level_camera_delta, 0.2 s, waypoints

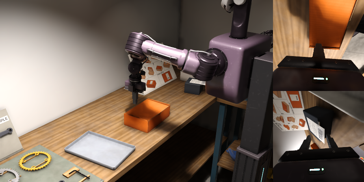R 491 826 2052, -84 54 1, 52 82 -24, 54. L -2 775 1599, 0 100 0, 82 0 -57, 0. Base. Camera 1770, 0 41 91, 100 -1 0

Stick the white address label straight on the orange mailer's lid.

R500499500500500500460 L500500500500500500501 B500500500
